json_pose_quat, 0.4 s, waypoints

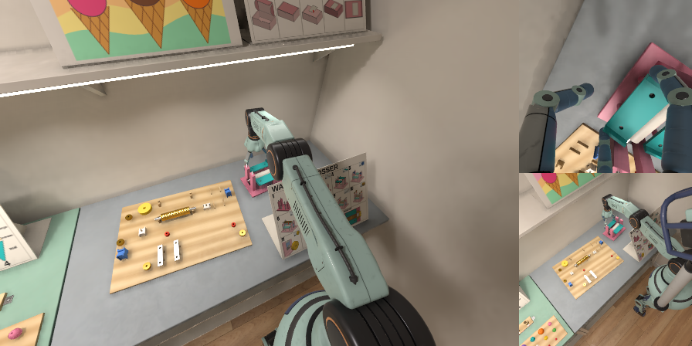R 727 -95 82, 10 1 -99, -99 -10 -10, 96, tips 0 -26 147, 62 34 149, -62 34 149. Base. Camera 41 178 754, 63 -28 -72, -40 -91 0
{"arm": {"position": [0.727, -0.095, 0.082], "rotation": [0.036, -0.739, 0.671, -0.036], "gripper": 0.096, "thumb": [0.000, -0.026, 0.147], "index": [0.062, 0.034, 0.149], "middle": [-0.062, 0.034, 0.149]}, "base": [0.000, 0.000, 0.000]}

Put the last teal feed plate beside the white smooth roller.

{"arm": {"position": [0.727, -0.095, 0.090], "gripper": 0.081, "index": [0.055, 0.034, 0.150], "middle": [-0.056, 0.034, 0.150]}}
